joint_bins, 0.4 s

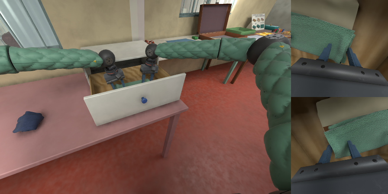R joints 100 38 -105 97 104 -73 40, 815 -122 51, -4 16 -99, -26 95 17, 50. L joints 101 37 -106 106 -83 69 -98, 763 68 51, 5 -17 -98, -25 95 -18, 50. Torso joints 507. Base. Camera 148 -13 494, 75 -11 -66, -15 -99 0

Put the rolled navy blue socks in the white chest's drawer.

128 129 128 128 128 128 127 116 128 127 128 127 128 128 128 116 128 128 128 128
